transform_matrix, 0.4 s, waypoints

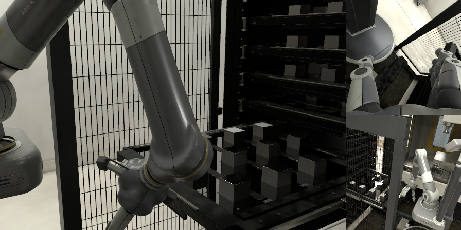R 296 -156 756, -13 73 -67, 65 57 50, 152, tips 0 -92 176, 30 90 178, 0 90 178, -30 90 178. Camera 34 -816 1131, 51 83 -23, 85 -52 0
matrix: -0.750 0.649 -0.126 0.296 0.372 0.572 0.731 -0.156 0.547 0.501 -0.671 0.756; gripper: 0.152; thumb: 0.000 -0.092 0.176; index: 0.030 0.090 0.178; middle: 0.000 0.090 0.178; ring: -0.030 0.090 0.178

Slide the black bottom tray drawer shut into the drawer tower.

matrix: -0.697 0.713 0.074 0.300 0.518 0.429 0.740 -0.157 0.496 0.554 -0.668 0.730
